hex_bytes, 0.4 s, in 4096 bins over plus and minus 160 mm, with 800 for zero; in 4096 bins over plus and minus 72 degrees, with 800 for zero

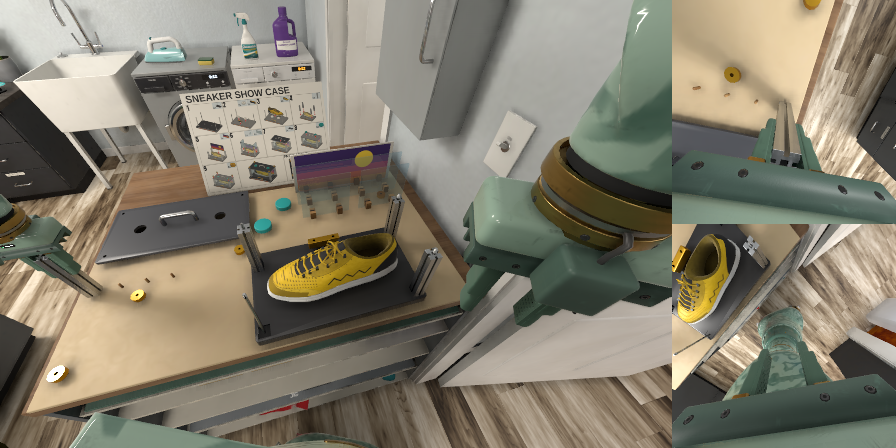R 152 227 110, 0 100 -1, 95 0 -31, 38. L -556 447 289, 0 100 0, -97 0 -26, 24. Base. Head 9 47. Camera 1414, 0 73 68, 100 0 0

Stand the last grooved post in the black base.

800800800800800800A7E8097F874B800800800FFF800800800800800
